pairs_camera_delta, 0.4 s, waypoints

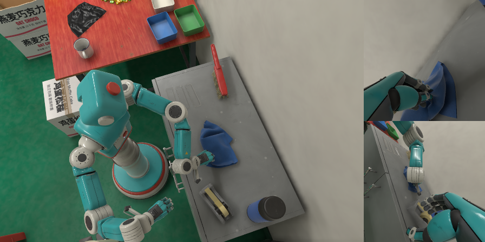R -67 294 895, 20 25 95, 71 -70 4, 36, tips 10 8 82, 14 54 82, 3 54 83, -8 54 80, -19 56 72. L 124 164 1086, 37 20 91, -81 54 22, 0, tips 8 -30 82, 14 -33 83, 2 -33 85, -8 -28 80, -18 -30 72. Camera 1908, -5 -39 -92

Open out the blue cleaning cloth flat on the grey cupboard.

R: position x=+0 y=+0 z=+0 thumb thumb_x=+0 thumb_y=+0 thumb_z=+0 index index_x=+0 index_y=+0 index_z=+0 middle middle_x=+0 middle_y=+0 middle_z=+0 ring ring_x=+0 ring_y=+1 ring_z=+0 little little_x=+0 little_y=+0 little_z=+0 | L: position x=+23 y=-35 z=-21 rotation rx=+0.8 ry=+2.6 rz=+27.9 thumb thumb_x=+5 thumb_y=-23 thumb_z=-12 index index_x=-2 index_y=+13 index_z=-7 middle middle_x=+2 middle_y=+11 middle_z=-6 little little_x=+0 little_y=+0 little_z=+0
